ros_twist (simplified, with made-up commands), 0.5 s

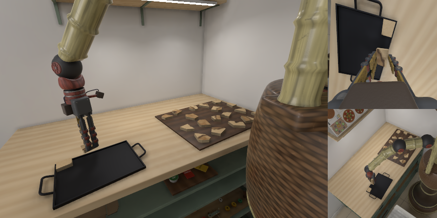R 279 677 70, 0 -1 -100, 69 73 0, 37. Base. Camera -232 392 385, 93 -1 -36, -3 -100 -5

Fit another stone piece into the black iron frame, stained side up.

twist: {linear: {x: -0.037, y: 0.055, z: -0.032}, angular: {x: 0.01, y: -0.01, z: -0.23}}
gripper: {position: 0.031}
cmd_vel: {linear: {x: 0.000, y: 0.000}, angular: {z: 0.000}}
